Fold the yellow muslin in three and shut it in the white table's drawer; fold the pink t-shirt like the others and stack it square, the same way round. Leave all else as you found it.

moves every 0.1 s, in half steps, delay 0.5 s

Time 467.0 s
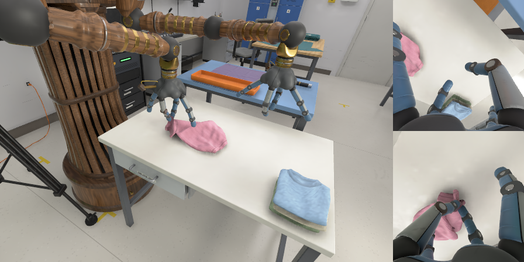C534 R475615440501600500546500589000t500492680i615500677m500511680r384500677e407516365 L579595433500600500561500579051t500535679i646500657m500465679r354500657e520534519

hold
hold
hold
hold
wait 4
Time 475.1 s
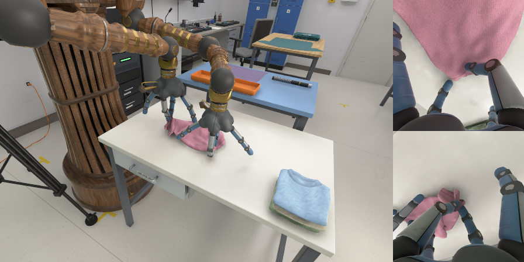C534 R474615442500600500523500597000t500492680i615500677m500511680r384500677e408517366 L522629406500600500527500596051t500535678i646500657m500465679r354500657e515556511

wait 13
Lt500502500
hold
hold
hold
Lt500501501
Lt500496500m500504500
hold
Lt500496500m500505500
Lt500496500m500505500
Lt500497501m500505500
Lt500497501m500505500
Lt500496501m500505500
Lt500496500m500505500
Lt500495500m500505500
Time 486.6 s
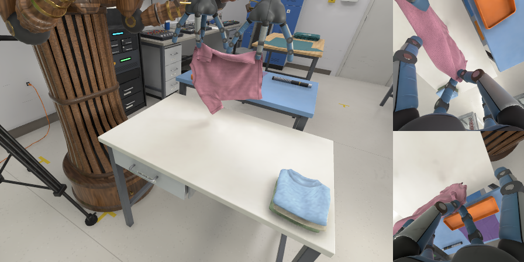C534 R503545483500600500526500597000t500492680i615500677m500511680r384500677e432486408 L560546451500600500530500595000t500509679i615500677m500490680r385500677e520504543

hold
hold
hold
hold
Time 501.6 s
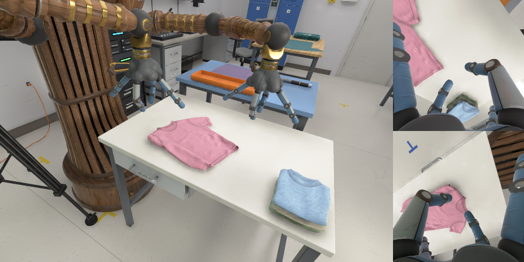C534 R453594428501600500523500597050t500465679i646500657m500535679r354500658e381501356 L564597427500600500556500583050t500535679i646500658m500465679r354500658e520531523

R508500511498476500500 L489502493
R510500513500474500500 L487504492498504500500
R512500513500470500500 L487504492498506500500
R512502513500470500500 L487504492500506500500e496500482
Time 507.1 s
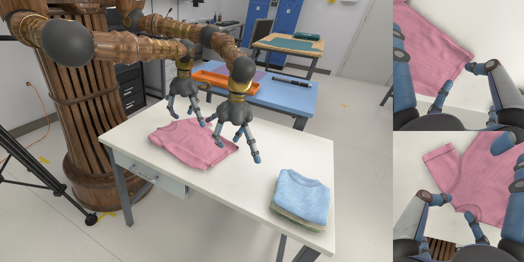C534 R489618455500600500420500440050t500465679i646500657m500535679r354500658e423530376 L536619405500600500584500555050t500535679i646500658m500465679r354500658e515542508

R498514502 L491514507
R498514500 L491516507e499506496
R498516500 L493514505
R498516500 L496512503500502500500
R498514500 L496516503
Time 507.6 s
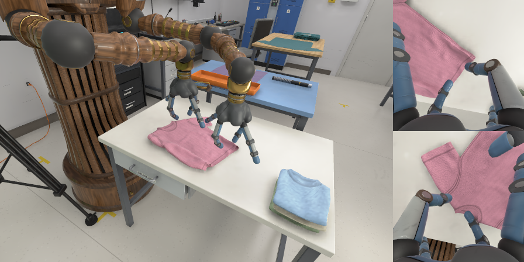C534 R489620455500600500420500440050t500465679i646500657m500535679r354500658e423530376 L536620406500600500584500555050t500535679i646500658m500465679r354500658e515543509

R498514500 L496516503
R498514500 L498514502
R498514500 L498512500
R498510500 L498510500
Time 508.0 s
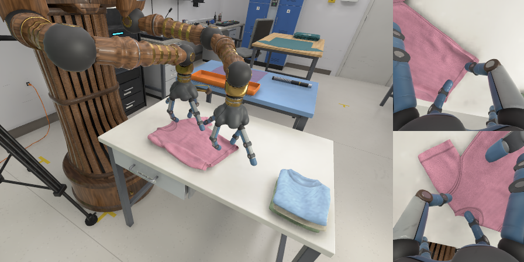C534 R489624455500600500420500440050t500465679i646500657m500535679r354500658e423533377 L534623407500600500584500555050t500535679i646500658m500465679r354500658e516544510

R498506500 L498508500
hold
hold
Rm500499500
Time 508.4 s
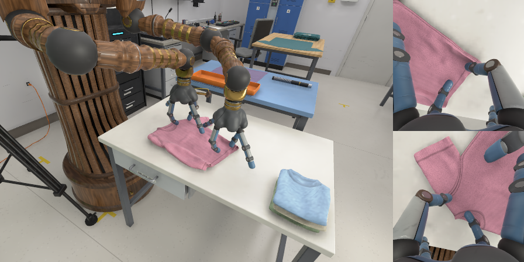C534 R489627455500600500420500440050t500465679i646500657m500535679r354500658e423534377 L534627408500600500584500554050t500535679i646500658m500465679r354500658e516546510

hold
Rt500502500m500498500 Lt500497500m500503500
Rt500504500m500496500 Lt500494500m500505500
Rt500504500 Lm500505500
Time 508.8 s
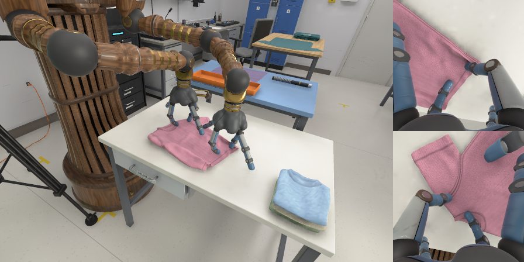C534 R489629455500600500420500440050t500465679i646500657m500535679r354500658e423535377 L534629408500600500584500554049t500534679i646500658m500465679r354500658e516547510

Rt500504500m500496500 Lt500495500m500505500
Rt500504500m500496500 Lt500495500m500505500
Rt500504500m500496500 Lt500495500m500505500
Rt500504500m500496500 Lt500495500m500505500
Rt500504500m500496500 Lt500495500m500505500
Rt500504501m500496501 Lt500496500m500505500
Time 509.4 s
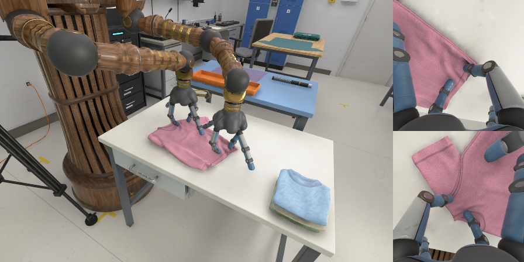C534 R489629455500600500420500440042t500469678i646500657m500531678r354500658e423535377 L534629408500600500584500554039t500529679i646500658m500470679r354500658e516547510

Rt500504501m500496501 Lt500496500m500505500
Rt500504500m500496500 Lt500496500m500505500
Rt500505500m500495500 Lt500496500m500505500
Rt500505500m500495500 Lt500496500m500505500
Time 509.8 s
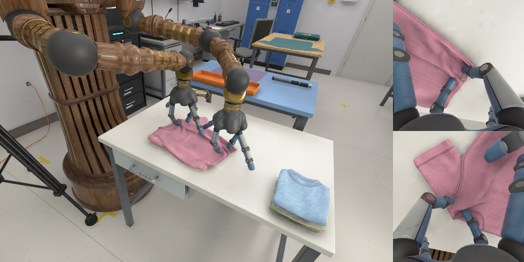C534 R489629455500600500420500440032t500475678i646500657m500526678r354500658e423535377 L534629408500600500584500554026t500522679i646500658m500476679r354500658e516547510

Rt500505500m500495500 Lt500496500m500504500
Rt500505500m500495500 Lt500496500m500504500
Rt500505500m500495500 Lt500496500m500504500
Rt500505500m500495500 Lt500496500m500504500
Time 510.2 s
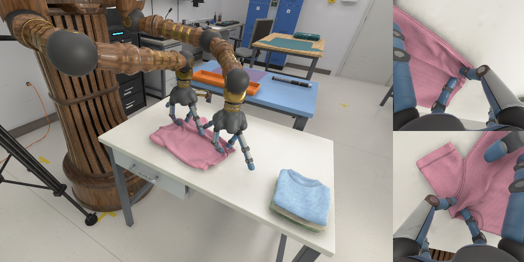C534 R489629455500600500420500440022t500480679i646500657m500521679r354500658e423535377 L534629407500600500584500554014t500516678i646500658m500482679r354500658e516547510

Rt500505500m500495500 Lt500496500m500505500
Rt500505500m500495500 Lt500495500m500501500
Rt500506500m500494500 Lt500490494i499500501m500515491r503500502
Rt500507496i499500501m500491495 Lt500479487i495500504m500530480r507500506
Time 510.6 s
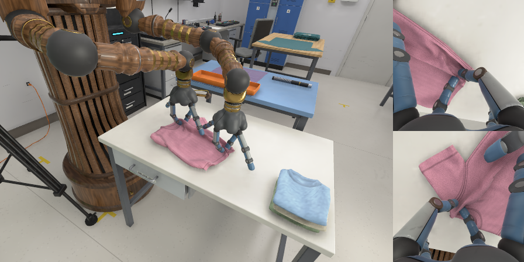C534 R489629455500600500420500440008t500487679i646500657m500515679r354500658e423535377 L534629407500600500584500554004t500511678i646500658m500487679r354500658e516547510

Rt500518489i496500504m500475484r504500503 Lt500472480i491500507m500541469r508500506
Rt500528481i493500506m500462472r507500506 Li492500506m500540470r508500506
Rt500531479i492500507m500459469r508500506 Li492500506r508500506
Ri492500506r508500506 Li492500506r508500505
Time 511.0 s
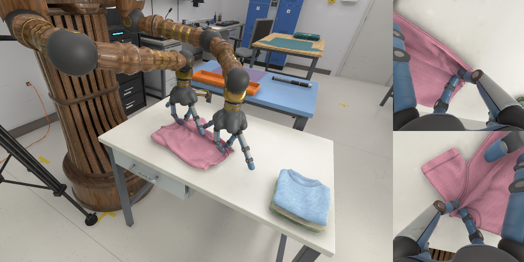C534 R489628455500600500420500440002t500491680i646500657m500512680r354500658e423535377 L534628408500600500584500554002t500509680i646500658m500488680r354500658e516547510

Rt500530479i492500506r508500506 Li492500505r508500505
Ri492500506r508500505 Li492500505r508500505
Ri492500505r508500505 Li492500505r508500505
Rr508500505 Li491500505r508500504
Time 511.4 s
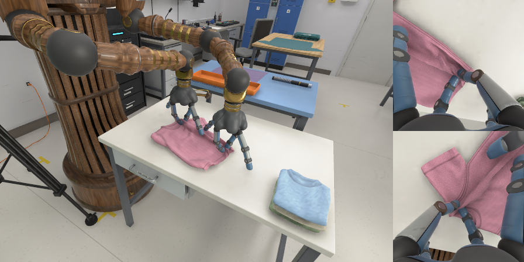C534 R489628455500600500420500440000t500492680i641500662m500511680r359500662e423535377 L534629408500600500584500554000t500509680i637500665m500489680r364500665e516547510

Ri497500502r508500505 Lr509500504
Ri495500503r509500505 Lr507500504
Rr507500504 Li496500502
Ri498500501r505500502
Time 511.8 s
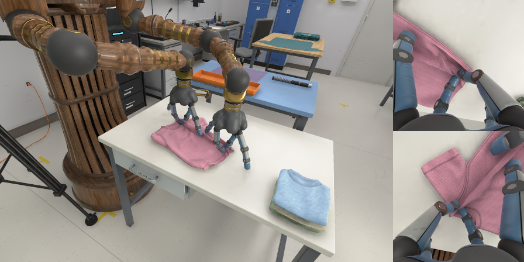C534 R489628455500600500420500440000t500492680i632500669m500511680r369500669e423535377 L534629408500600500584500554000t500509680i627500671m500489680r373500671e516547510

Ri499500500r504500501 Li497500501
Ri499500500r503500501
Ri497500501 Li499500500
Ri496500502
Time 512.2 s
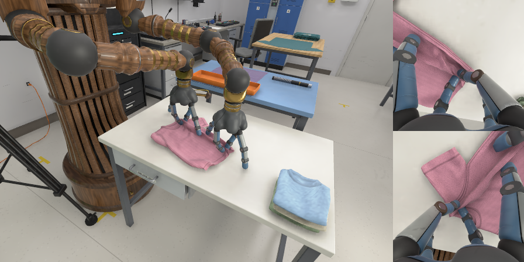C534 R489628455500600500420500440000t500492680i625500673m500511680r379500675e423535377 L534629408500600500584500554000t500509680i620500676m500489680r383500676e516547510

Ri496500502
Ri496500502
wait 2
Ri498500500
hold
Ri499500500
hold
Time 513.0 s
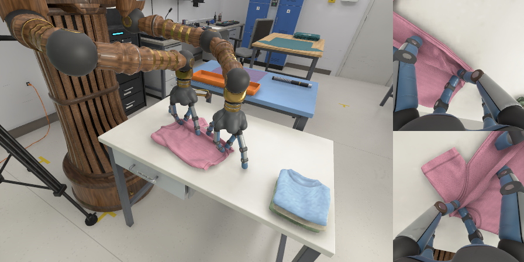C534 R489628455500600500420500440000t500492680i618500676m500511680r384500677e423535377 L534629408500600500584500554000t500509680i616500677m500489680r384500677e516547510

hold
R498500500 L498500500
R498494500 L498494500
R498484500 L498484500
R498474502 L498472502t500472480
R498466502 L498464502
R498460500 L498458500e499476490
R498454500 L498452498
R496452503 L498450498
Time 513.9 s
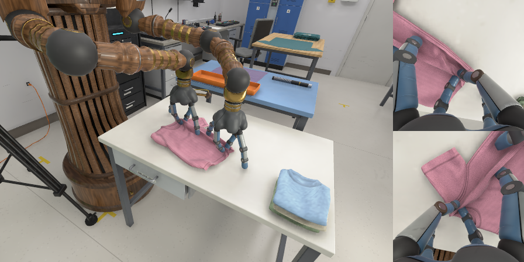C534 R489628455500600500420500440000t500492680i615500677m500511680r384500677e423535377 L534628407500600500584500554000t500509680i616500677m500489680r384500677e516547510

R498450500 L498448500
R498446500 L498446502
R498446502 L500444502500498500500
R498446502500498502500e500486502 L500446502500496500500e497472492
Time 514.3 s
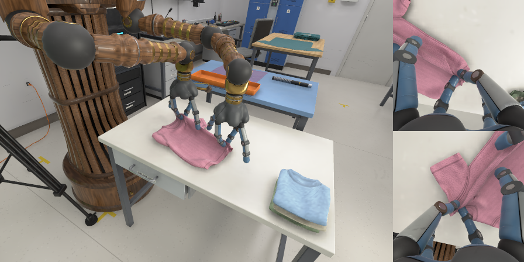C534 R489620455501600500420500440000t500492680i615500677m500511680r384500677e423531376 L534620408500600500584500554000t500509680i616500677m500489680r384500677e516543511

R498448502500496502500e498486500 L499448504500496500500e499470494
R499448504500496500500 L501446506500496500500
R499448504500496500500 L503446508500496500500
R499448506 L503446508
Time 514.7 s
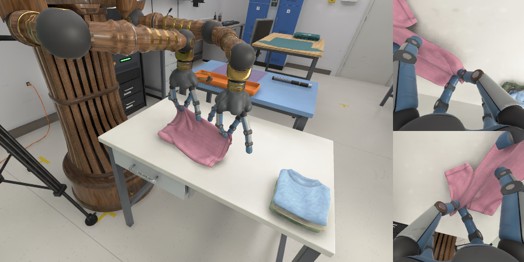C534 R488608455501600500420500440000t500492680i615500677m500511680r384500677e422525376 L534608407500600500584500554000t500509680i616500677m500489680r384500677e517538511

R499448504500498500500 L503448510502496500500
R499446504500496500500 L504448512e496472499
R499448506500496500500 L504446514500496500500
R497446508500496500500 L506446513500496500500
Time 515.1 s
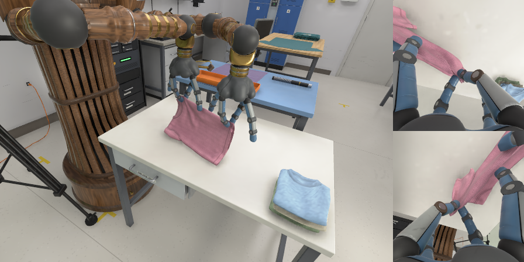C534 R488597456500600500422500437000t500492680i615500677m500511680r384500677e421519376 L535596408500600499582500557000t500509680i616500677m500489680r384500677e517531512

R499448508500496500500 L506448513500496500500
R499448508500496500500 L506448515
R499448508 L506450515500498500500e496472503
R499450508500496500500 L506450515500496500500e496474501
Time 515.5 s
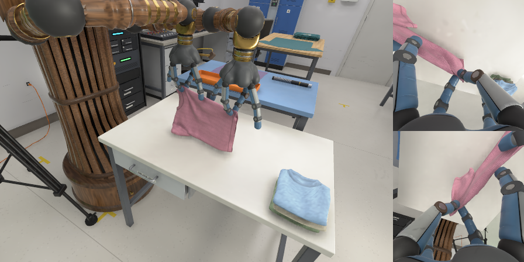C534 R489585456500600500424501436000t500492680i615500677m500511680r384500677e421513377 L536585410500600500581500559000t500509680i616500677m500489680r384500677e517525513

R499454508 L506452515e496480501
R499460508500498502500 L506460515502498500500
R499466506498498500500 L506466513502496500500
R499472504498498500500 L503474510
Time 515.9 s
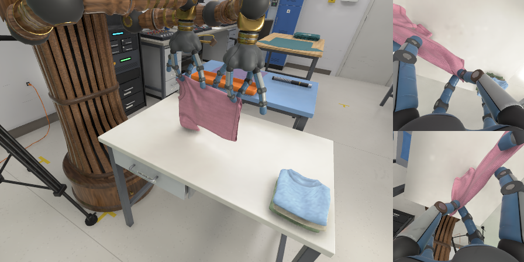C534 R489573458501600500425501433000t500492680i615500677m500511680r384500677e420507379 L538574414500600499579500561000t500509680i616500677m500489680r384500677e517519515

R498480502 L501480508
R498488502 L499486504
hold
hold
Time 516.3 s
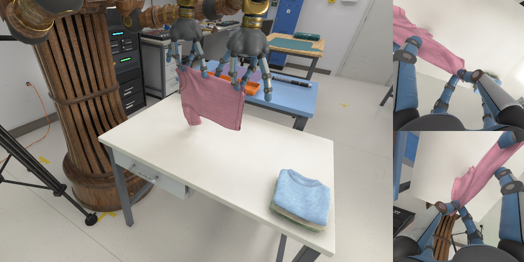C534 R489564460500600500427500432000t500492680i615500677m500511680r384500677e421502381 L540564417500600500578500563000t500509680i616500677m500489680r384500677e516513517

L498498500
hold
hold
hold
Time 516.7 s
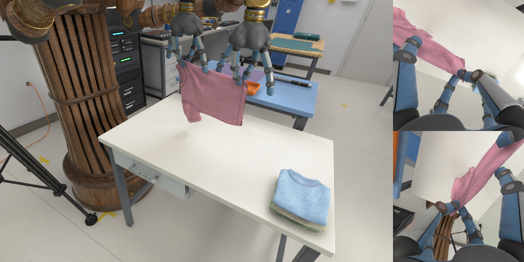C534 R489560460500600500427500431000t500492680i615500677m500511680r384500677e421500383 L540560418500600500577500563000t500509680i616500677m500489680r384500677e516511518

R496502499 L496502499
R494506497 L494508497
R493514493 L491516495
R491522491 L491522491
R486528488 L488526487
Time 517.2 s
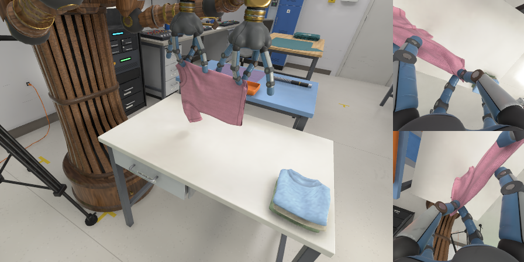C534 R489560460500600500427500431000t500492680i615500677m500511680r384500677e421500383 L540560418500600500577500563000t500509680i616500677m500489680r384500677e516511518

R484530484 L484530484e498518482
R481530482 L481530482e496514484
R481532480 L481530482
R481532478 L479532481498500500500
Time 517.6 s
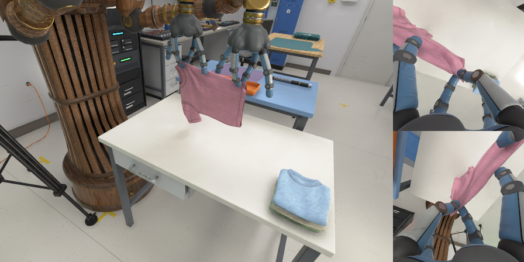C534 R488562460500600500427500431000t500492680i615500677m500511680r384500677e420501382 L540563418500600500577500563000t500509680i616500677m500489680r384500677e516513517

R479532479 L479532479
R479530479 L479532479
R479530479 L479530477
R479530477 L479528477
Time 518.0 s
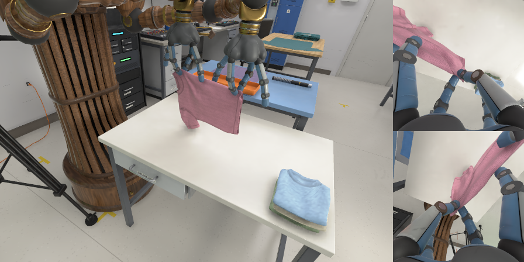C534 R486569456500600500427500431000t500492680i615500677m500511680r384500677e418504378 L537569414500600500577500564000t500509680i616500677m500489680r384500677e516515515

R479530477 L477528477
R476528475 L477528477e490514471
R476528475 L476528475e488512471
R476528475 L474526475
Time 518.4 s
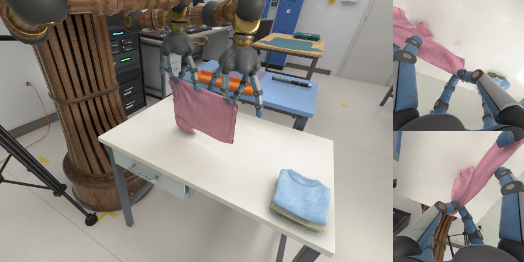C534 R482577452500600500427500431000t500492680i615500677m500511680r384500677e414508373 L533577409500600500577500564000t500509680i616500677m500489680r384500677e516520512

R476526473 L474526475
R474524473 L474524473
R472524474 L474524471
R472524472e466524474 L474522471
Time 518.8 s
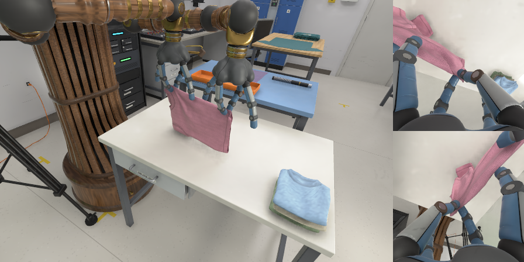C534 R477584446500600500427500431000t500492680i615500677m500511680r384500677e409511368 L528584404500600500577500564000t500509680i616500677m500489680r384500677e514523507

R474522469e466528474 L472522472
R474520469e467518478 L472520470
R474518471e467512480 L474518471
R476514475 L477514477
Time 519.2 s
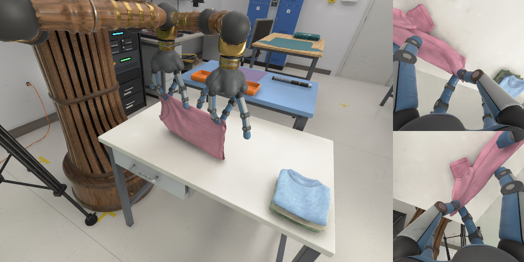C534 R472590440500600500427500431000t500492680i615500677m500511680r384500677e403514363 L523590398500600500577500564000t500509680i616500677m500489680r384500677e512527501

R481510480 L481510480
R486508488 L486506486
R491504493 L491504493
Le495498493
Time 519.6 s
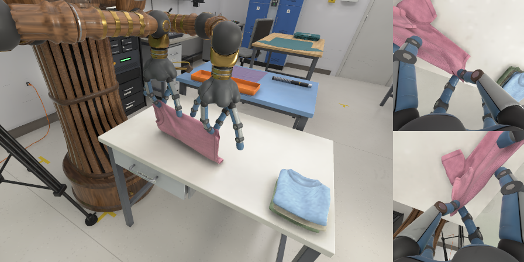C534 R466595433500600500427500431000t500492680i615500677m500511680r384500677e395518357 L517595390500600500577500564000t500509680i616500677m500489680r384500677e508530495

hold
hold
R498500502
hold
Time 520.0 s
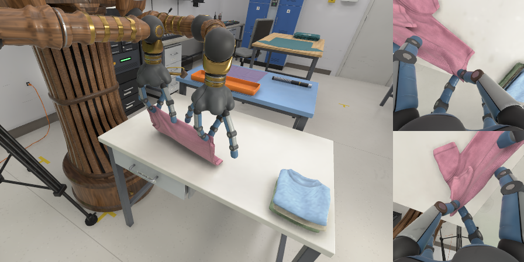C534 R462598428500600500427500431000t500492680i615500677m500511680r384500677e389520354 L513598385500600500577500564000t500509680i616500677m500489680r384500677e505531490

hold
hold
L501496504
hold
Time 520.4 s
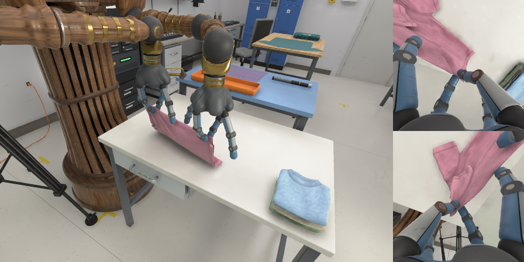C534 R462599427500600500427500431000t500492680i615500677m500511680r384500677e389519354 L513599385500600500577500564000t500509680i616500677m500489680r384500677e505531490

hold
hold
hold
hold
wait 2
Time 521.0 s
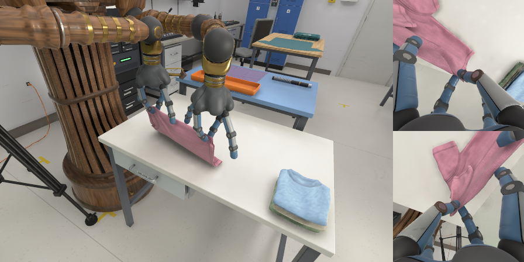C534 R462599427500600500427500431000t500492680i615500677m500511680r384500677e389519354 L513598385500600500577500564000t500509680i616500677m500489680r384500677e505531490

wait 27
R503498506 L501498506
R505500509498500502500 L505500509498500502500
R510502515494500503500 L510502517495500505500
R515502522493500505500 L515502522493500505500
R520502528491498507500 L520502528491500507500
R520506528491498507500 L522504527491500509500
R520508526491500507500 L520506526489500510500
R517508524489500508500 L515508524489500510500
R515508522489500508500 L515510522489500510500e517522538
